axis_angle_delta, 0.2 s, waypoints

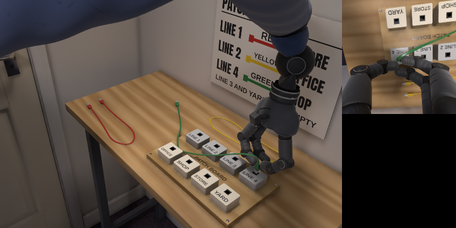R 424 -894 62, -15 12 -98, 76 65 -3, 0, tips 0 -13 160, 15 14 160, -15 1 156. Base. Camera -202 -790 605, 82 15 -55, 19 -98 1

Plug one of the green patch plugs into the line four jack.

position: 0.0 0.0 -0.1; rotation: -0.77 -0.59 -0.25 0.1; gripper: 0.0; thumb: 0.0 1.4 -0.9; index: 0.0 -1.7 -0.9; middle: 0.0 -0.2 -0.2
